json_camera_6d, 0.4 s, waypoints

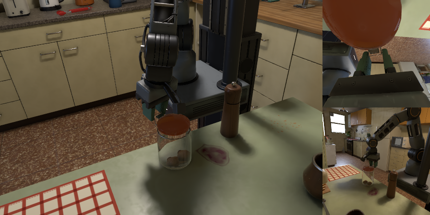R -19 9 697, -10 73 67, -75 39 -53, 31. Camera 506, -6 -85 -53
{"arm": {"position": [-0.019, 0.009, 0.697], "rotation": [0.654, 0.557, -0.512, -0.750, 0.390, -0.534], "gripper": 0.031}}

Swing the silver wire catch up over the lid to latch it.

{"arm": {"position": [-0.011, 0.012, 0.688], "rotation": [0.569, 0.793, -0.217, -0.748, 0.390, -0.537], "gripper": 0.000}}
